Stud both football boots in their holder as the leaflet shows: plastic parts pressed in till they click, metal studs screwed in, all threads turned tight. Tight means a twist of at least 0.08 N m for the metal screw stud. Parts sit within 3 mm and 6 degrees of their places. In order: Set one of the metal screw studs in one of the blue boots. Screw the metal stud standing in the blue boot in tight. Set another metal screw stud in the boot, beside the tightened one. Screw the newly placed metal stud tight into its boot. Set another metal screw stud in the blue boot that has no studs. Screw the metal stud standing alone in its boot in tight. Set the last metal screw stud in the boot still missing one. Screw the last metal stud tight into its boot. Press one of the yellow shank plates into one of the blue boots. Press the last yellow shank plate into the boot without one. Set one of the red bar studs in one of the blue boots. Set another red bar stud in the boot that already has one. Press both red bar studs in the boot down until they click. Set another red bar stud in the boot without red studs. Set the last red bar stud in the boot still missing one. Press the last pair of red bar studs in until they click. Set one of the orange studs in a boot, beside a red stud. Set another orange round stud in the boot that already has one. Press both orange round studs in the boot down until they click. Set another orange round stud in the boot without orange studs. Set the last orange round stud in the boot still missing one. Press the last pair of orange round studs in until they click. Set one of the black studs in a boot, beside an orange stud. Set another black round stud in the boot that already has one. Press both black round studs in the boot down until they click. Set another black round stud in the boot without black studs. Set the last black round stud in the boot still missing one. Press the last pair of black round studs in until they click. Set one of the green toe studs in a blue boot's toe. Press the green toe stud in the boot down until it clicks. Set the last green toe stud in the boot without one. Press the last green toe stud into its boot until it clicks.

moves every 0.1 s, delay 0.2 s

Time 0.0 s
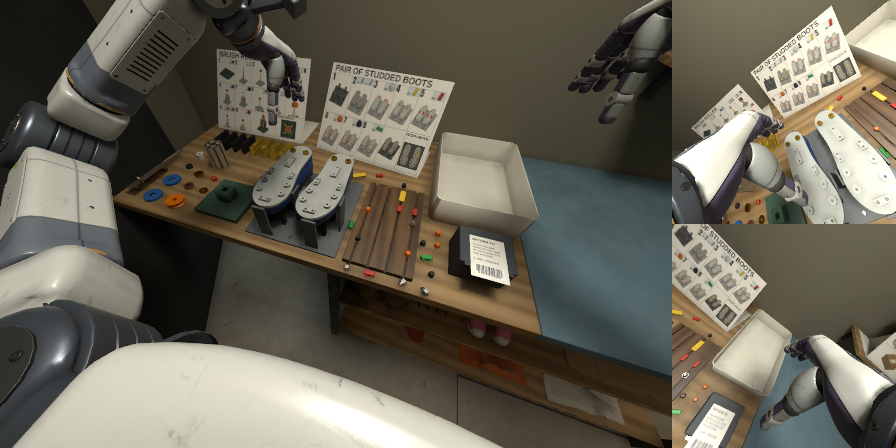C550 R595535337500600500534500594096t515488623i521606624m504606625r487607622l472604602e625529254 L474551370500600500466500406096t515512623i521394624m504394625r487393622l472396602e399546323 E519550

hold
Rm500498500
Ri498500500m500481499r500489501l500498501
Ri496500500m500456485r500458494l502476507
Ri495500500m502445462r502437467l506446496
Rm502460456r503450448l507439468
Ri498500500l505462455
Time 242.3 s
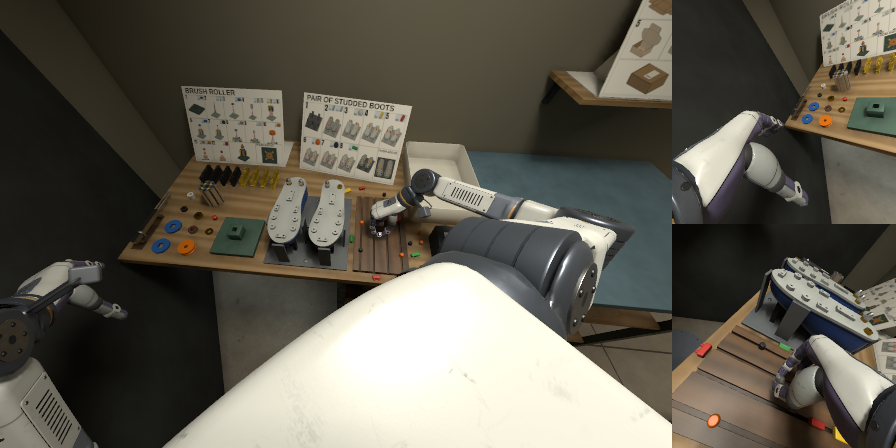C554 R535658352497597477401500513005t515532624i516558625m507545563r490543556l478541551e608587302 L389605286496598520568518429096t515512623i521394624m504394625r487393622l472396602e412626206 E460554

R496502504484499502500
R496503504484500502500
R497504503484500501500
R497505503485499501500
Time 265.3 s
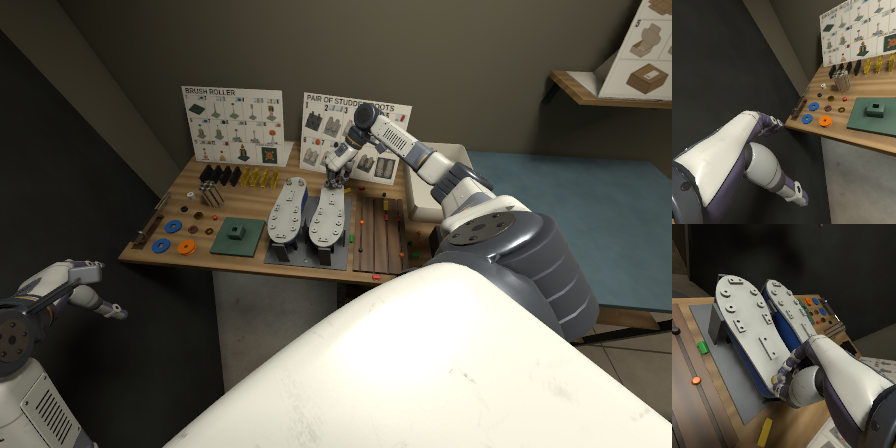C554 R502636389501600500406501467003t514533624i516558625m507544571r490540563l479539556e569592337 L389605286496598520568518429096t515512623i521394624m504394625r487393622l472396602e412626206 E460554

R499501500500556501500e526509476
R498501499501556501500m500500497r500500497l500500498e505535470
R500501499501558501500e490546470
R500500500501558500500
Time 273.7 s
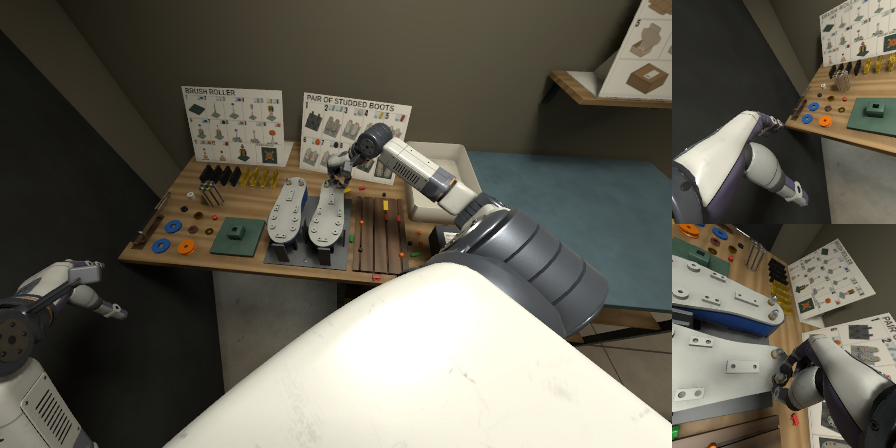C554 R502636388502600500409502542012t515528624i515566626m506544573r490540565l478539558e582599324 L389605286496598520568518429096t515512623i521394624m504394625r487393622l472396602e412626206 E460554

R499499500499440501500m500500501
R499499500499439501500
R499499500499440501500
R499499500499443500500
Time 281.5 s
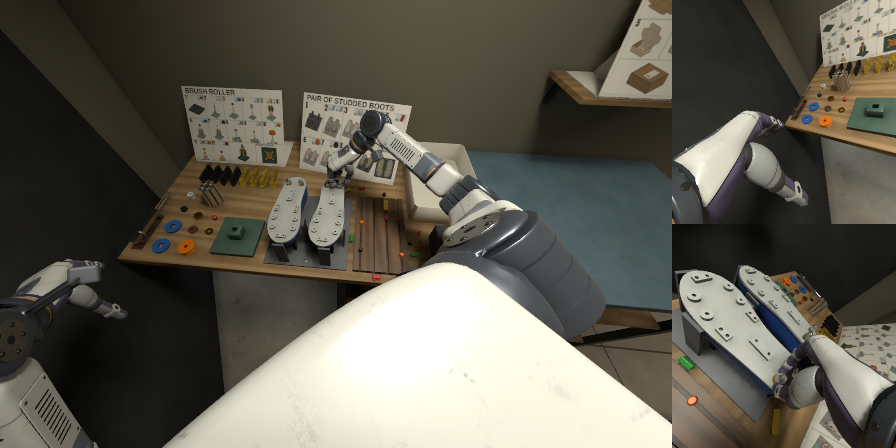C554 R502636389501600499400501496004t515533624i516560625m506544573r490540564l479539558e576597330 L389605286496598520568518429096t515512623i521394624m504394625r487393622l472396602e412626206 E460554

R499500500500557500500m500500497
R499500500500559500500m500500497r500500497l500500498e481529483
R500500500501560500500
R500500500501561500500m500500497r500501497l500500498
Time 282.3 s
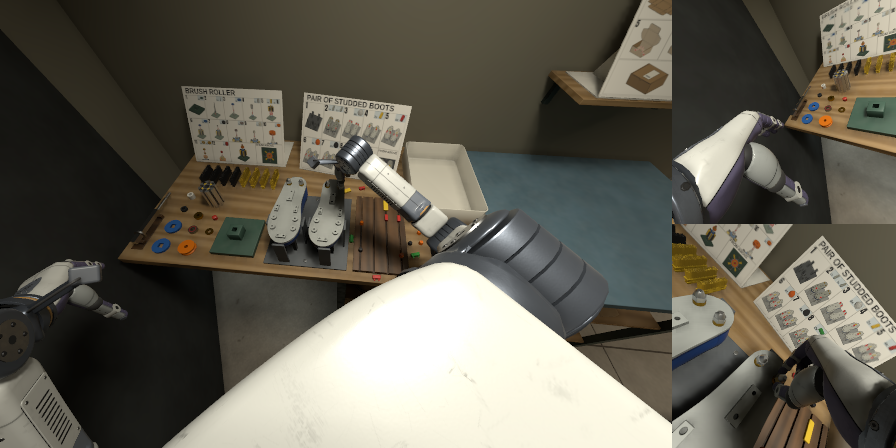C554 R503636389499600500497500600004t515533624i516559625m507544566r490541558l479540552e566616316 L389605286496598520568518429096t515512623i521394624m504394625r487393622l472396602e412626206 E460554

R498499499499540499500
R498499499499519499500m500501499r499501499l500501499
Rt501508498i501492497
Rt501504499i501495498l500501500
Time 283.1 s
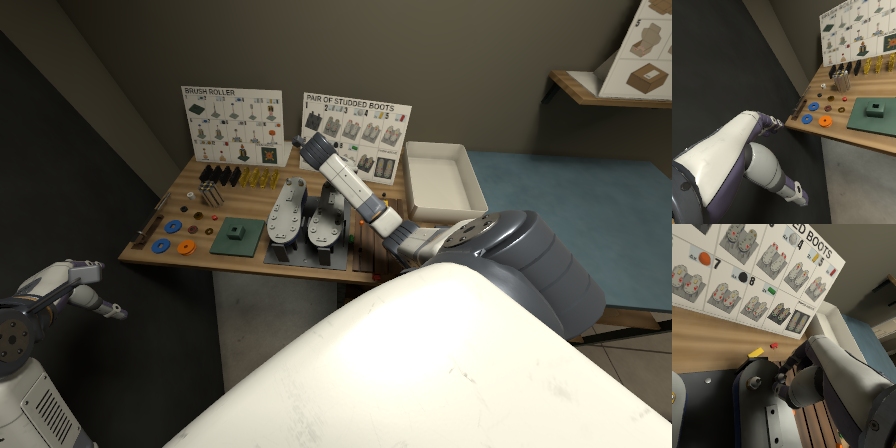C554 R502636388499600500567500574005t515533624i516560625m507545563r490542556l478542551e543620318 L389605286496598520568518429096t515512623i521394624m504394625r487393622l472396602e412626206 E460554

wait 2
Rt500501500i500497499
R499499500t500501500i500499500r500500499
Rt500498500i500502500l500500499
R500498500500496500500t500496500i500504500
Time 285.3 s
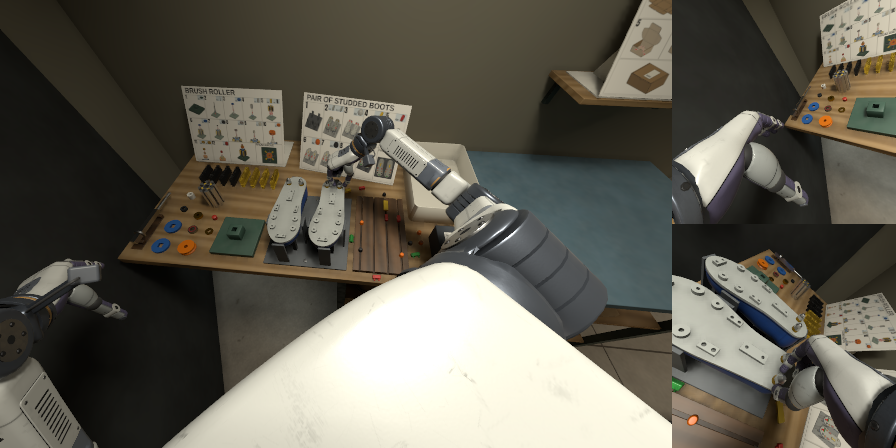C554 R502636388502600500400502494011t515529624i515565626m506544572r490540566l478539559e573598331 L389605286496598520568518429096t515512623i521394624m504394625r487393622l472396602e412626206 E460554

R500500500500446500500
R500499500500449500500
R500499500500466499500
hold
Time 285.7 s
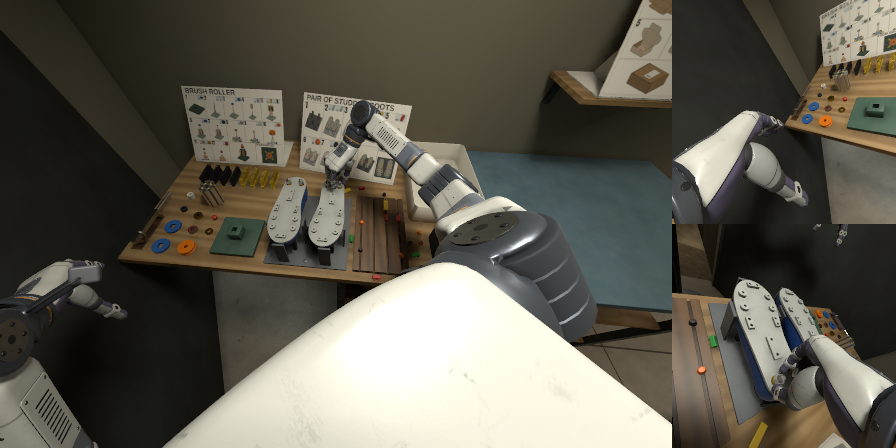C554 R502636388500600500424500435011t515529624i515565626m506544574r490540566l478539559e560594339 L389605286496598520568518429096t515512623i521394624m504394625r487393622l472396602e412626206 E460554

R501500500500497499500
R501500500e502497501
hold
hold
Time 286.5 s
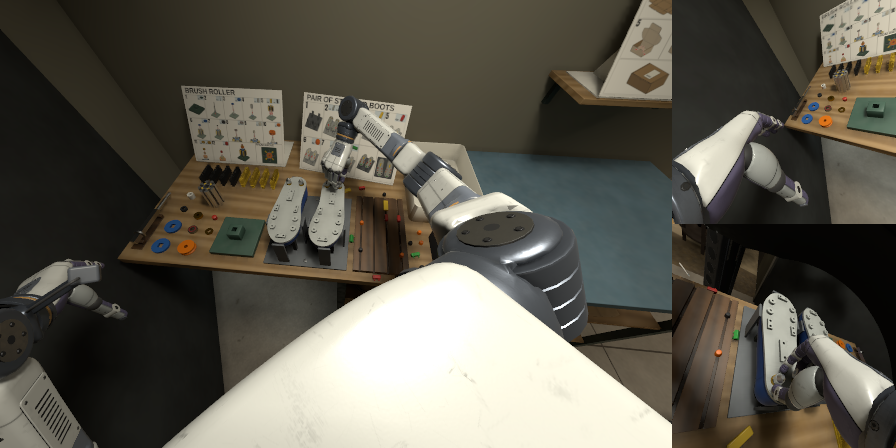C554 R502635388500600500447500415011t515529624i515565626m506544574r490540566l478539559e554590343 L389605286496598520568518429096t515512623i521394624m504394625r487393622l472396602e412626206 E460554

Rt500499500i500494500
Rt500502499i500497499
Rt501507498i501493497m500500499r500500499l501500499
Rt501514496i502488495m500500497r500500497l501500497
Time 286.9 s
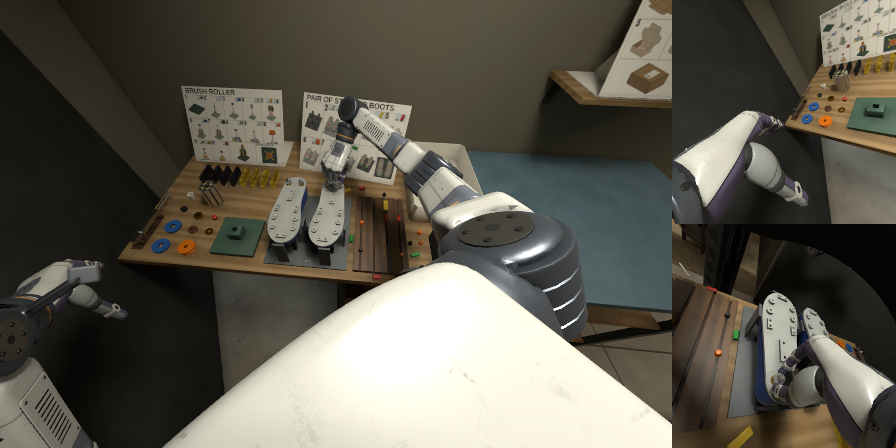C554 R502636388500600500447500415005t515531624i516559626m506544574r490540566l478539559e554589344 L389605286496598520568518429096t515512623i521394624m504394625r487393622l472396602e412626206 E460554

Rt501515496i502487495
Rm500500497r500500497l501500497
Rt501513496m500500497r500500497l501500498
R500501500500511500500m500500497l500500498e512500497
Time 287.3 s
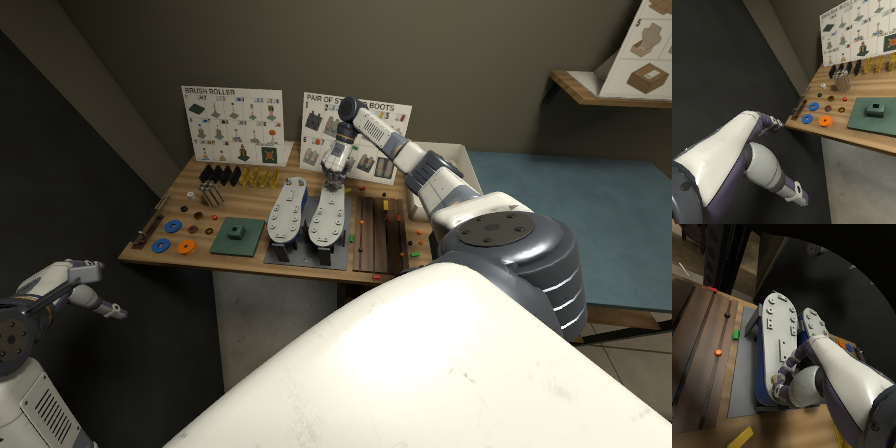C554 R502636388500600500447500416003t515533624i516558625m506544572r490540563l479539557e554589344 L389605286496598520568518429096t515512623i521394624m504394625r487393622l472396602e412626206 E460554

R500501500500531500500m500500497r500500497l500500498
R501501500500547500500
R501501500500554500500m500500497r500501497l500501498
R501500500501554501500e547510473
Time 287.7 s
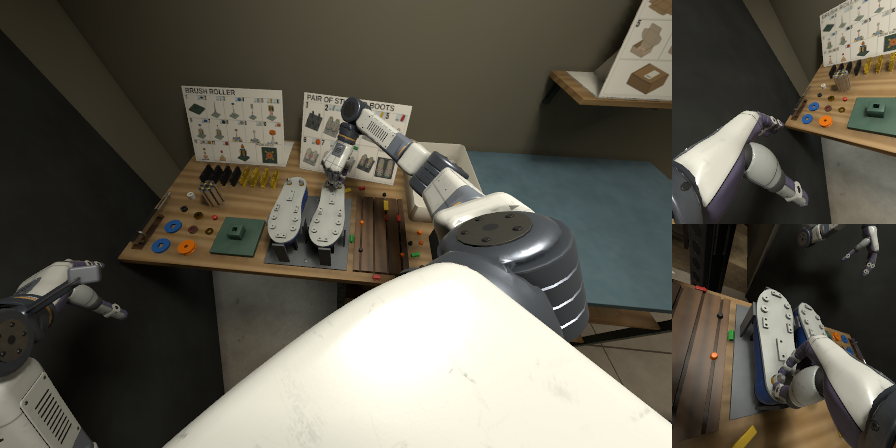C554 R502636388501600500433501425003t515533624i516558625m507544568r490540560l479539554e559590342 L389605286496598520568518429096t515512623i521394624m504394625r487393622l472396602e412626206 E460554

R500500500501555501500
R499500500501548501500t503513496m500500497r500501498l500501499
R499500500500535501500
R499500500500523501500
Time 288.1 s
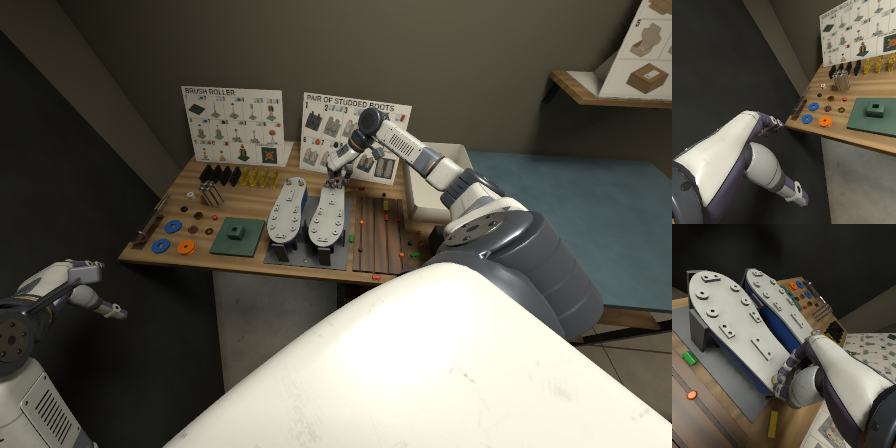C554 R502636389501600500400501497003t514533624i516558625m507544566r490541558l479540552e580593330 L389605286496598520568518429096t515512623i521394624m504394625r487393622l472396602e412626206 E460554

R499500500500518501500m500501499r499502499l500501499
R499500499501517500500
R500500499501517500500
R500500499500522500500e505506492
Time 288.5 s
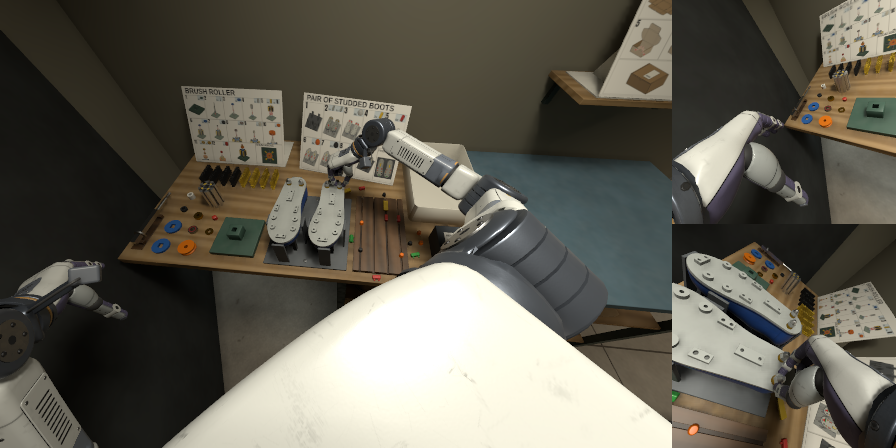C554 R502636389500600500404500526004t514533624i516558625m507545563r490542556l478541551e584593328 L389605286496598520568518429096t515512623i521394624m504394625r487393622l472396602e412626206 E460554

R500501499500535500500
R499501499500546499500e497519488
R499500499500552500500
R499501500500554500500
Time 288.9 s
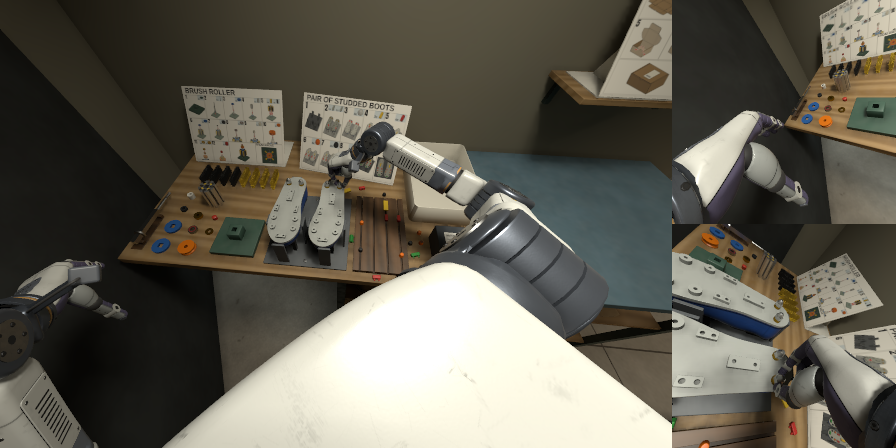C554 R502636389500600500417500556004t514533624i516558625m507545563r490543556l478542551e586594325 L389605286496598520568518429096t515512623i521394624m504394625r487393622l472396602e412626206 E460554

R499501500501554500500
R499500500501554499500
R499500500500555499500
R499500500500555499500t504513496
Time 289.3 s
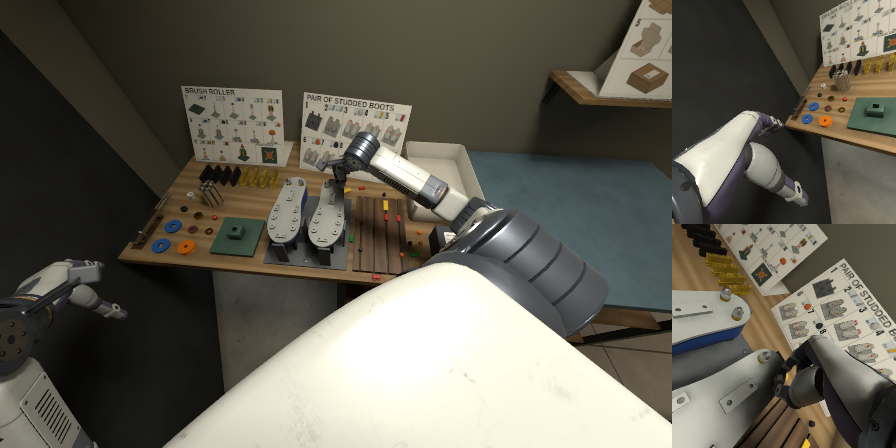C554 R502636389499600500481500598004t514533624i516558625m507545563r490543556l478542551e574608322 L389605286496598520568518429096t515512623i521394624m504394625r487393622l472396602e412626207 E460554

R499501500500555499500
R499500499500549499500
R499500499500530498500
R499500499499512498500
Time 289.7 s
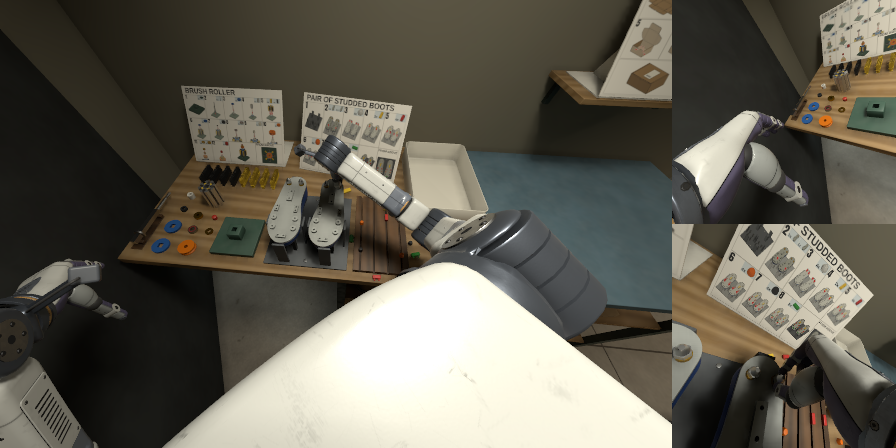C554 R502636389499600500545500590004t515533624i516558625m507545563r490543556l478542551e558615322 L389605286496598520568518429096t515512623i521394624m504394625r487393622l472396602e412626207 E460554

hold
hold
R500500499500500500500t502512496i502489496
R499499500t501505499i501495499
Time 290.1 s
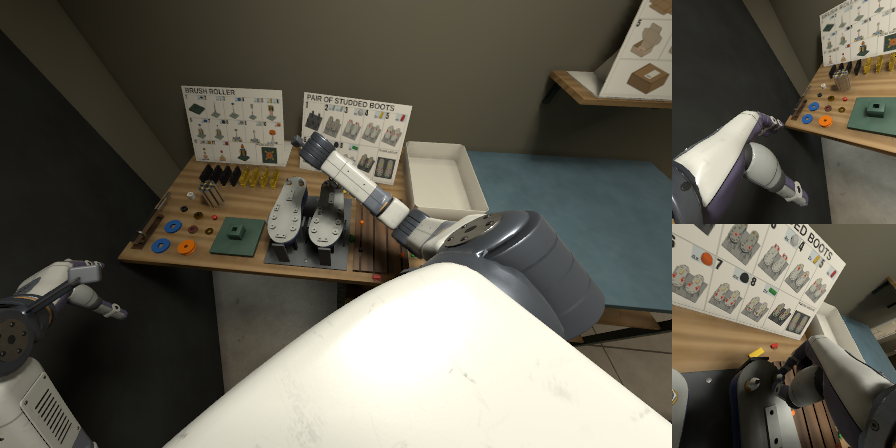C554 R502636388500600500567500575004t516533624i516558625m507545563r490543556l478542551e549616323 L389605286496598520568518429096t515512623i521394624m504394625r487393622l472396602e412626206 E460554

Rt500499500i500501500
R500499500500497500500t500497500i500502500
R501499500500480500500t500496500i499503500
R501499500500460500500e544491498
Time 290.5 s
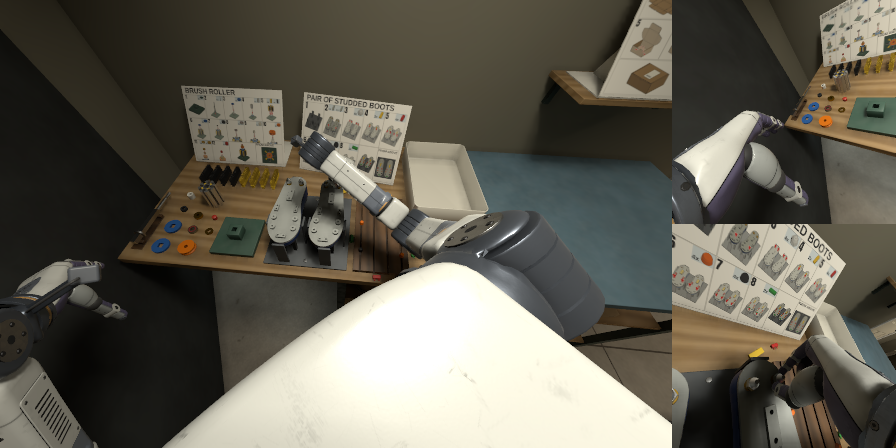C554 R502636388500600500567500574005t516532624i516560626m507545563r490543556l478542551e548616323 L389605286496598520568518429096t515512623i521394624m504394625r487393622l472396602e412626206 E460554

R501499500500449500500t500499500
R501500500500446500500i500502500m500498503r500498504l501498503
R500500500500445501500m500499503r500499504l500499503
R499499500500445501500i500502500m500499507r500498507l501498505
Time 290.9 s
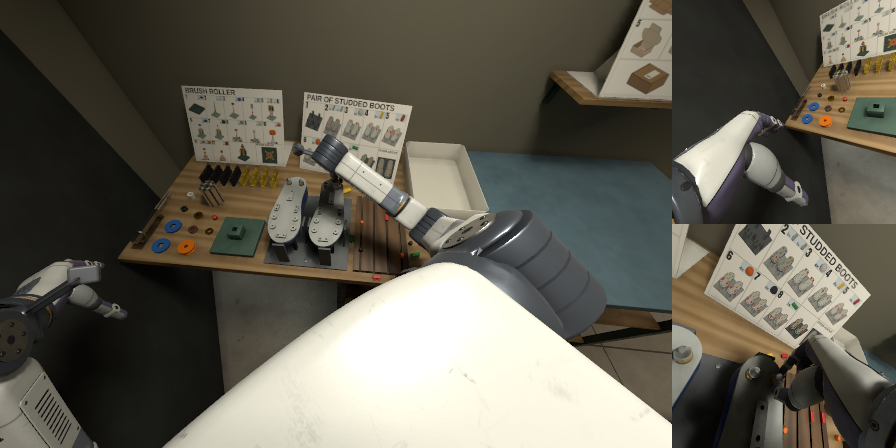C554 R502636389501600500530500595010t516529624i515562626m507545563r490543556l478542551e562613323 L389605286496598520568518429096t515512623i521394624m504394625r487393622l472396602e412626207 E460554

R499499500500445501500t500499501m500500504r500500504l500499503
R499499500500445501500r500500503
R500499500499446501500m499500502r500500502l500500502
R500499501499447501500r500500502
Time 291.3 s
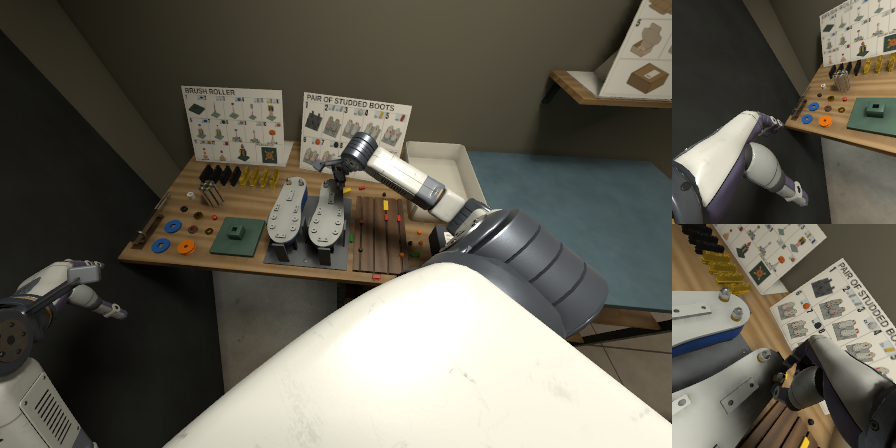C554 R502636388501600500450501587011t515529624i515565626m507544569r490541562l478540556e583600323 L389605286496598520568518429096t515512623i521394624m504394625r487393622l472396602e412626206 E460554

R500499501499448501500m500500502r500500502
R500499501500447502500m500500502l501500502
R500499501500447502500m500500502r500499501
R499500501499446501500m500500502r500499501
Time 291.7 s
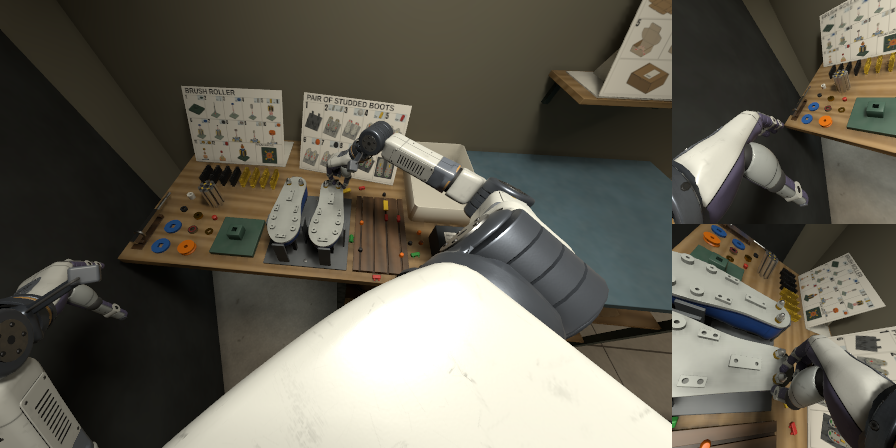C554 R502636388502600500405502533011t515528625i515565626m506543571r490541565l478540558e584592329 L389605286496598520568518429096t515512623i521394624m504394625r487393622l472396602e412626207 E460554

R499500500499445500500m500500502
R499499500499445500500m500500502
R499499500500445500500
R499499500500446500500
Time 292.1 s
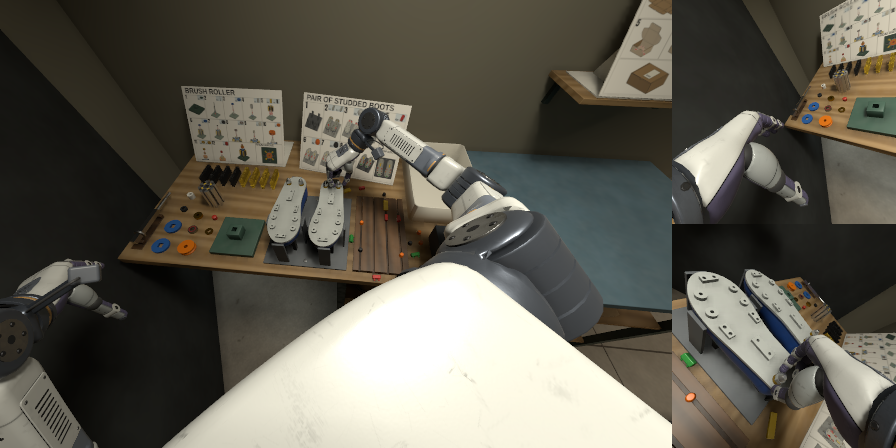C554 R502636388500600500408500462011t515528625i515565626m506543573r490540566l479540559e568592338 L389605286496598520568518429096t515512623i521394624m504394625r487393622l472396602e412626206 E460554

R500499500500461499500
hold
R501500500500496499500
hold
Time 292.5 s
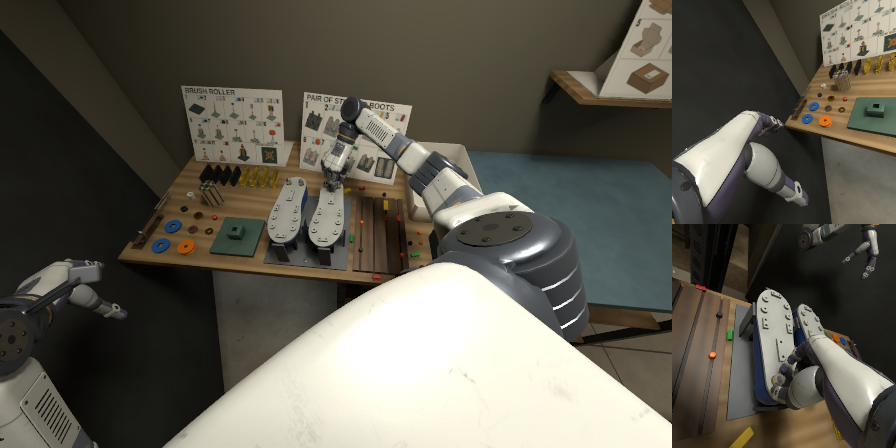C554 R502635388499600500446500416011t515528625i515565626m506543574r490540566l479540559e555589344 L389605286496598520568518429096t515512623i521394624m504394625r487393622l472396602e412626206 E460554

hold
R500500500
Rt499505500i500495500
R500501500t499507500i500494500
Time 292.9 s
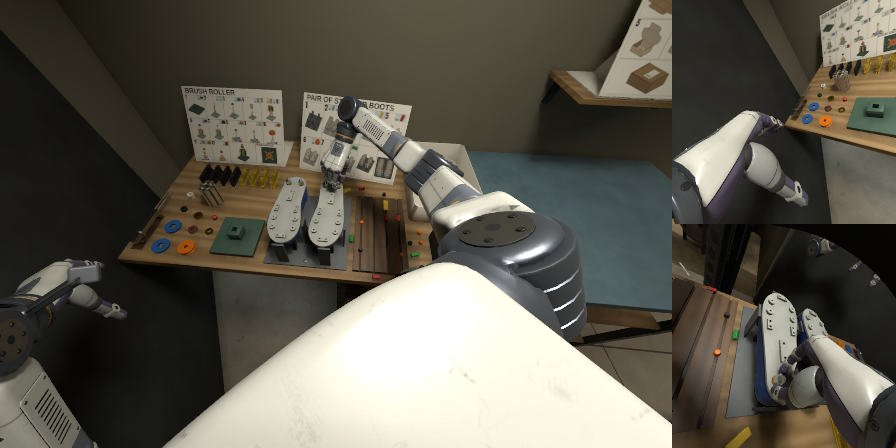C554 R501635388500600500447500415011t515528625i515565626m506543574r490540566l479540559e554589344 L389605286496598520568518429096t515512623i521394624m504394625r487393622l472396602e412626207 E460554

Rt500507500i501494500
R500502500t500502499i501493499
Rt501506498i501495498
R499502500t501511496i501490496m500500498r500500498l500500498
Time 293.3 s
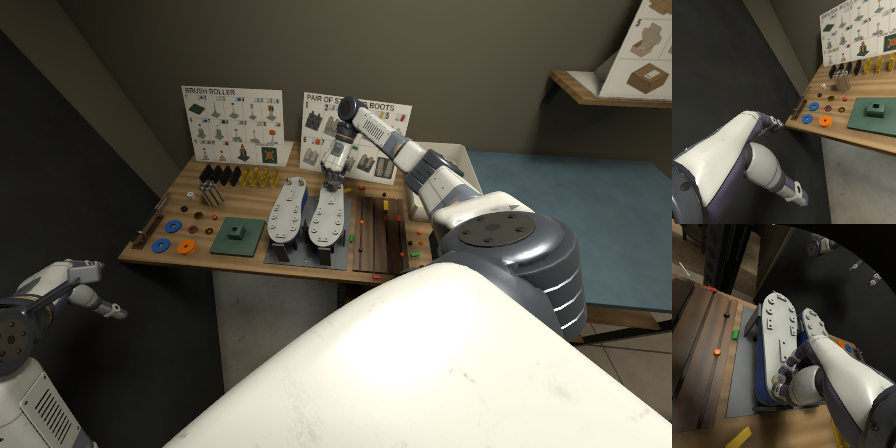C554 R502635388500600500447500415005t515532625i515561626m506543574r490540566l479540559e554589344 L389605286496598520568518429096t515512623i521394624m504394625r487393622l472396602e412626206 E460554

Rt501517495i502487495m500500497r500500497
R500501501500508500500m500500497r500500497l501500497
R500500500500518500500t501516495i502487495m500500497r500500497
R500500500500525500500m500500497r500500497l501501498
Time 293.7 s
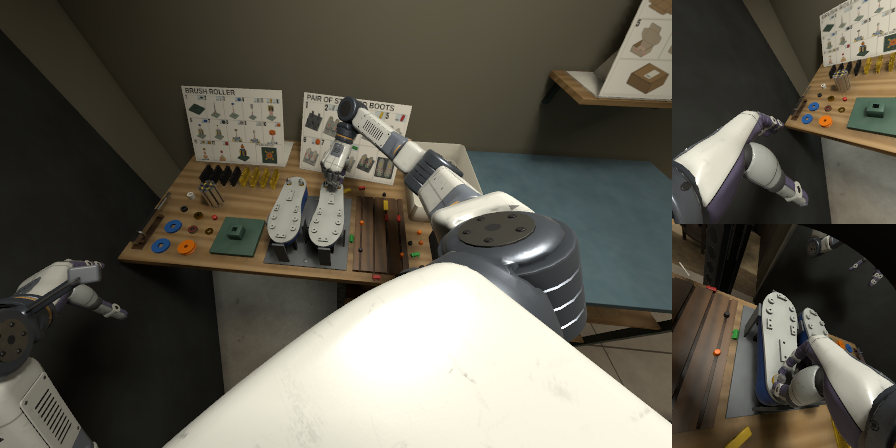C554 R501636389500600500447500415003t515533625i516559625m506543572r490540564l479540558e554589344 L389605286496598520568518429096t515512623i521394624m504394625r487393622l472396602e412626207 E460554

R500500500500527500500t503515495m500500497r500500497l500500498
R500500500500528500500
R500500500500527500500m500500497r500501497l500500498
R501500500500527500500
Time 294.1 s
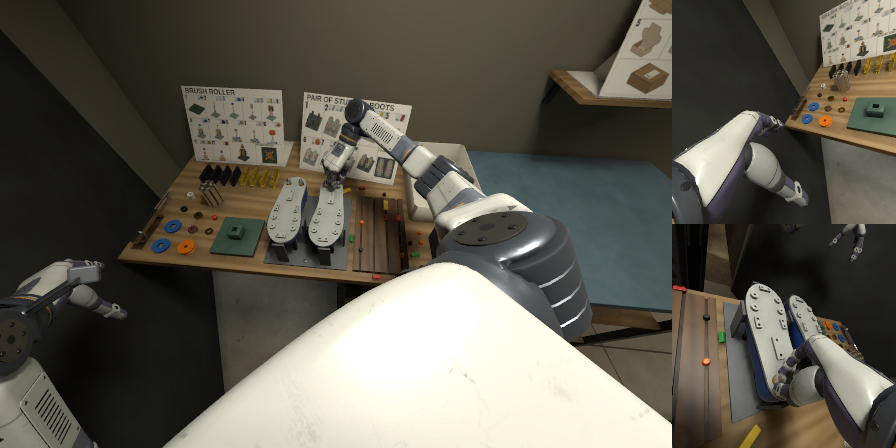C554 R501636389500600500425500434002t513534624i516559625m506544569r490540561l479540555e561591341 L389605286496598520568518429096t515512623i521394624m504394625r487393622l472396602e412626206 E460554

R501500500500527501500
R501501500500527501500t504515495m500500497r500501498l500501498
R500501500500527500500
R500500500500527500500
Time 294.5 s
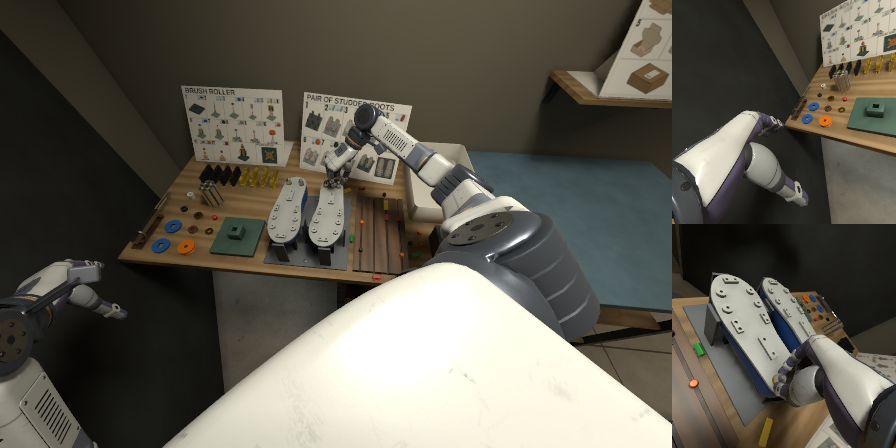C554 R501636389500600500406500465002t514534624i516559625m507544566r490541558l479540553e571593336 L389605286496598520568518429096t515512623i521394624m504394625r487393622l472396602e412626206 E460554

R500500500501527500500m500501498r500501499l500501499
R500500500501527500500
R500500500500527500500
R500501500500527500500
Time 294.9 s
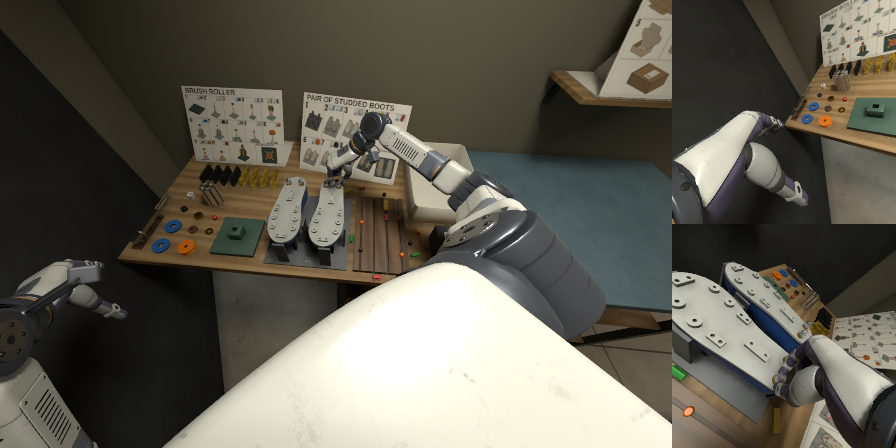C554 R501636389500600500400500506003t514534624i516559625m507544563r490542556l478542551e581593330 L389605286496598520568518429096t515512623i521394624m504394625r487393622l472396602e412626206 E460554

R501500500500527500500
R501500500500527500500
R500500500500528500500
R500500500500528500500
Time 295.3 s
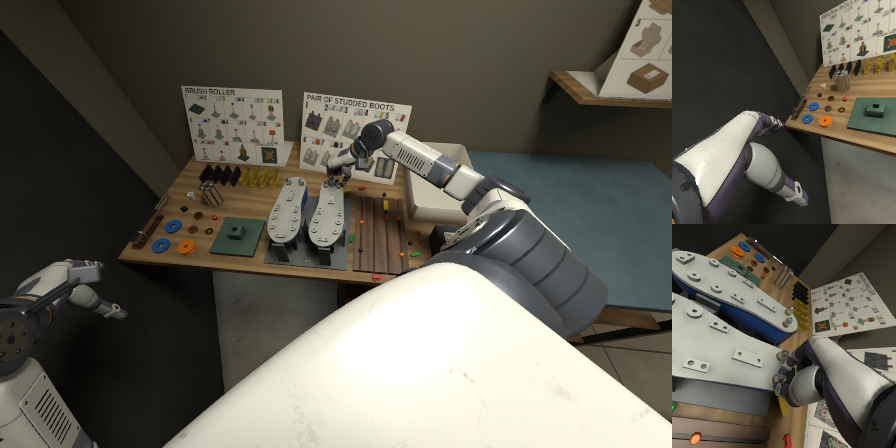C554 R502636389501600500407500537003t514534624i516559625m507545562r490542556l478542551e585592327 L389605286496598520568518429096t515512623i521394624m504394625r487393622l472396602e412626207 E460554

R500500500500527500500
R500501500500527500500
R500500500500527500500
R500500499500528500500
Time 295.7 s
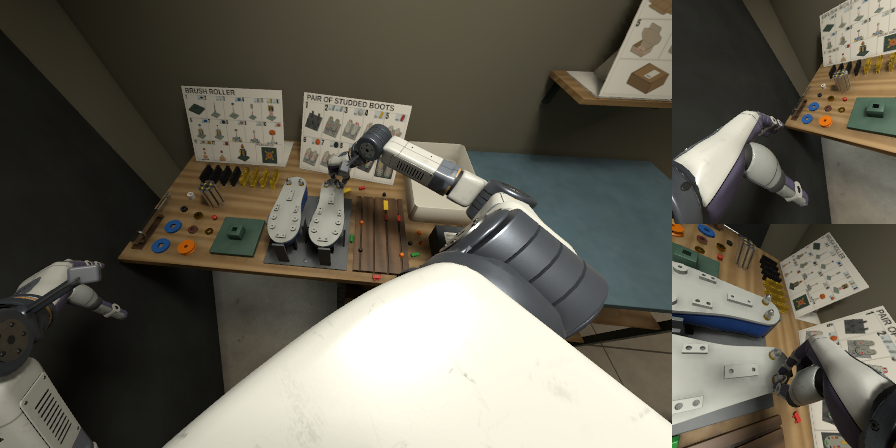C554 R502636389500600500427500568003t514534624i516559625m507545562r490542556l478542551e587594325 L389605286496598520568518429096t515512623i521394624m504394625r487393622l472396602e412626206 E460554

R500500499500528500500
R500500500500528500500
R500500500500527500500
R500501500500527499500
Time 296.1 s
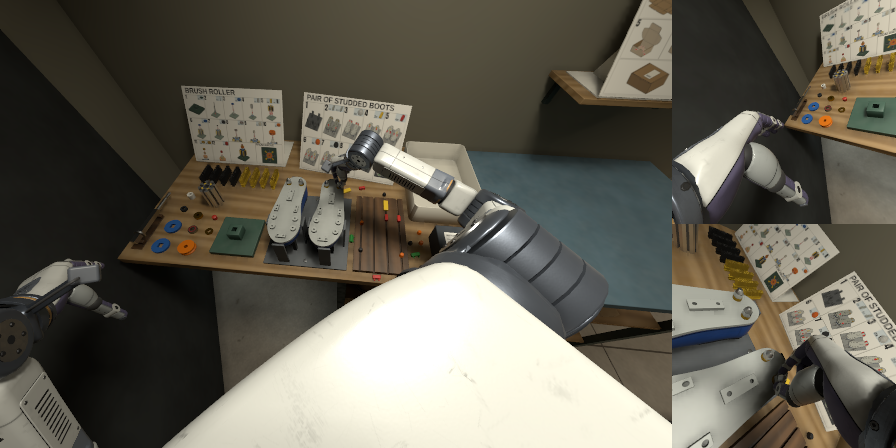C554 R502636389500600500457500590003t514534624i516559625m507545562r490542556l478542551e583600323 L389605286496598520568518429096t515512623i521394624m504394625r487393622l472396602e412626206 E460554

R500501499500527499500
R500500499500527499500
R500500499500527500500
R500500500500527500500
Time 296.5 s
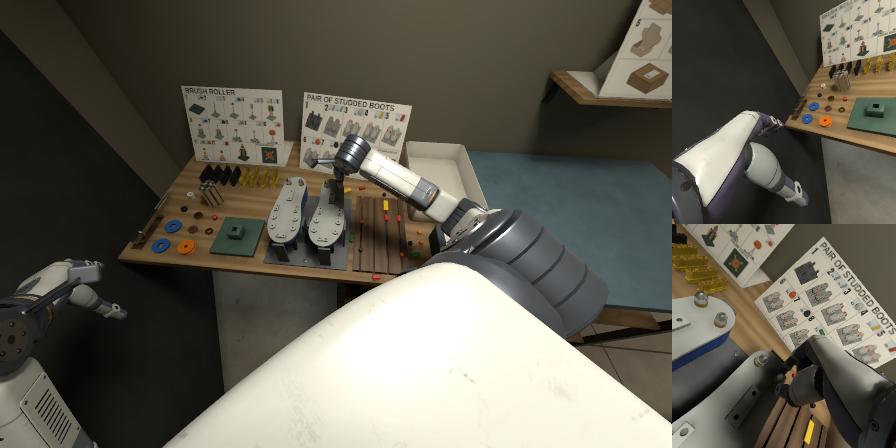C554 R502636389500600500496500600003t514534624i516559625m507545562r490542556l478542551e572608323 L389605286496598520568518429096t515512623i521394624m504394625r487393622l472396602e412626207 E460554

R500500500500527499500
R499501500500527499500
R499501500500527499500
R499501499500522500500
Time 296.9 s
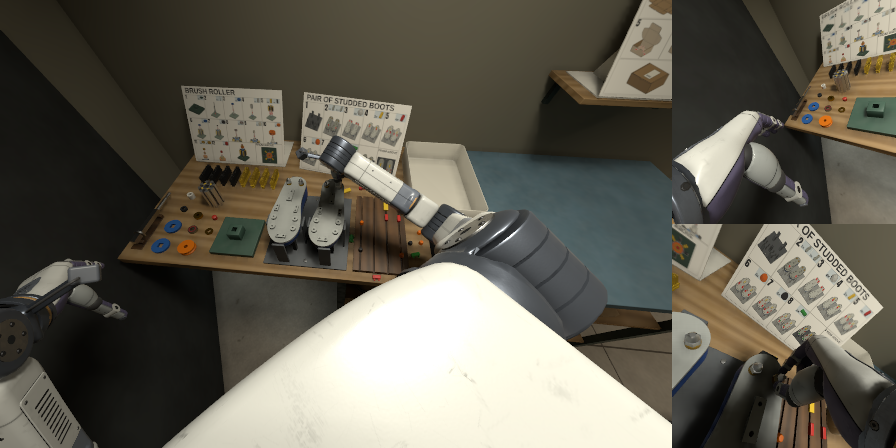C554 R502636389500600500528500596003t514534624i516559625m507545562r490542556l478542551e564611323 L389605286496598520568518429096t515512623i521394624m504394625r487393622l472396602e412626207 E460554

R500500499500515500500t505514496i502486496r499501500
R500500500499510500500
R500500500499509499500
R500501500500509499500
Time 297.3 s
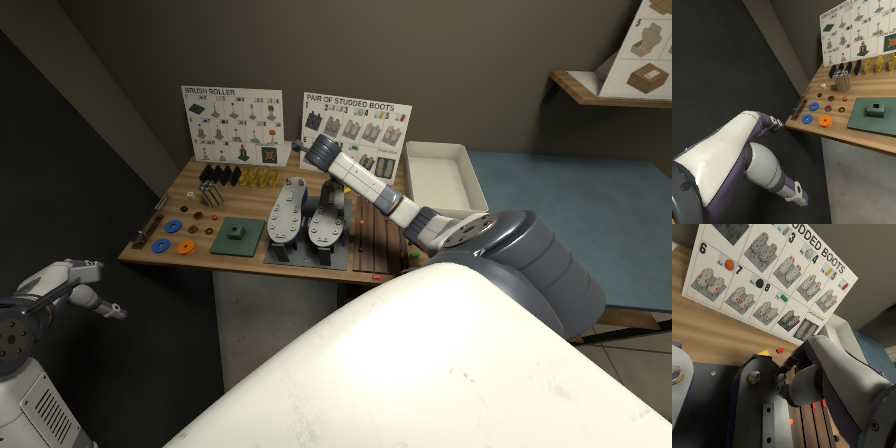C554 R502636388500600501555500583003t515535624i516560625m507545562r490543556l478542551e555614324 L389605286496598520568518429096t515512623i521394624m504394625r487393622l472396602e412626206 E460554

R500501500500508500500
R500501500500506500500
Rt502514496i503485495
hold
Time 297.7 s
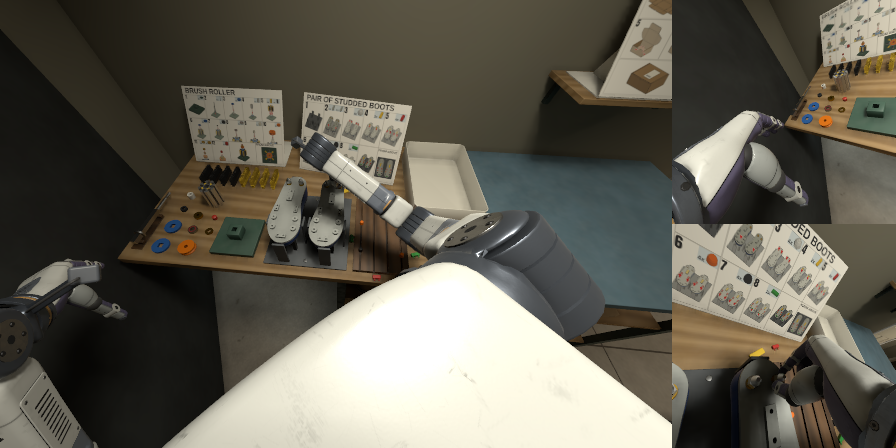C554 R502636388500600500565500576003t516535624i516560626m507545562r489543556l478542551e551615324 L389605286496598520568518429096t515512623i521394624m504394625r487393622l472396602e412626207 E460554

hold
R500500500t501509497i501491497
Rt500501500i499498500
R500499500t500498500i499502500
R500499500500496500500t500496500i499503500
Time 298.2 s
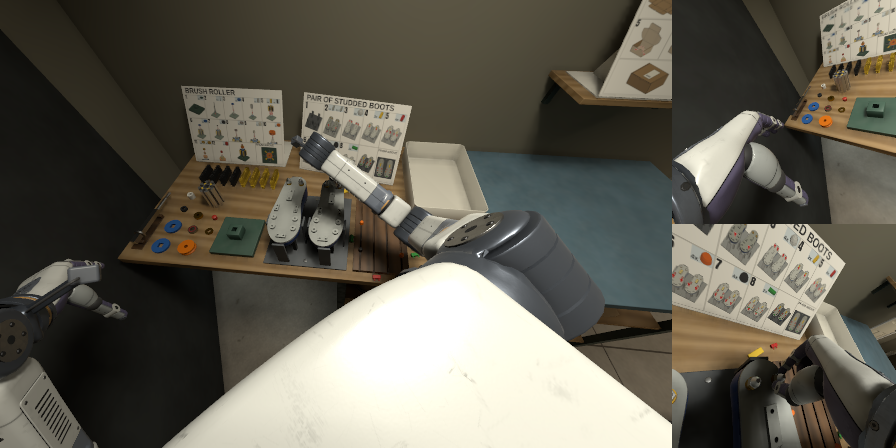C554 R502636388500600500567500574003t516534625i516560626m507545562r489543556l478542551e550615324 L389605286496598520568518429096t515512623i521394624m504394625r487393622l472396602e412626207 E460554

R500499500500477500500t500495499i500505499m500500502r500499501l500499501e526494500
R500500501500456500500r500500503l500500503
R501500500500443500500t499498500i500502500m500500505r500498506l500499504
R501500500499440501500m500499508r500499503l501497504
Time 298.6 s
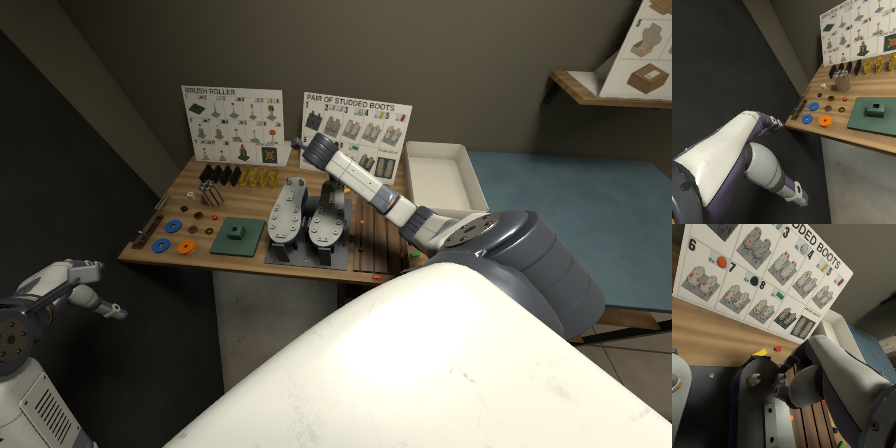C554 R502636389501600500552500585010t516530624i516565626m507545563r490542557l478541551e554614324 L389605286496598520568518429096t515512623i521394624m504394625r487393622l472396602e412626206 E460554

R500499500499439501500r501497504l501498505e559467498
R499499500500439501500m499501504r501498504
R499499500500442502500m499500502
R499499500500444502500m500500502r500500502l501500502
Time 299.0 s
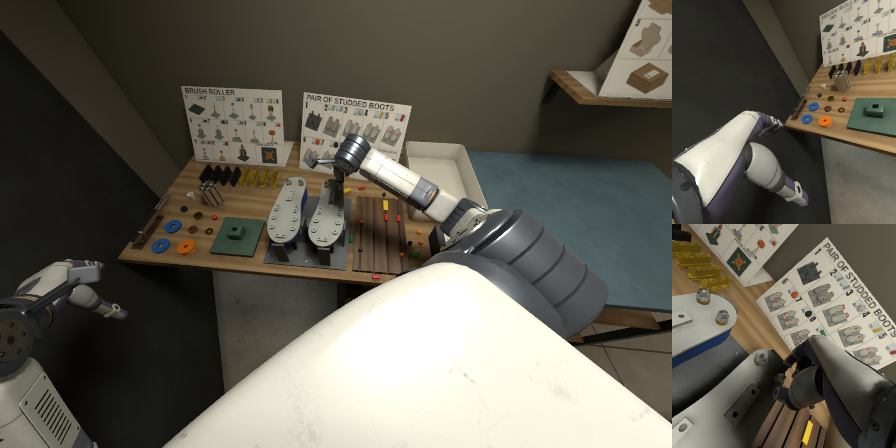C554 R502636388502600499465501594011t515529624i515566626m507544571r490539563l478539558e580602323 L389605286496598520568518429096t515512623i521394624m504394625r487393622l472396602e412626206 E460554

R500498501500446502500e516465514
R500498501500448502500m500500502r499501501l500500501e506466519
R500499502500450501500
R500499502500449501500
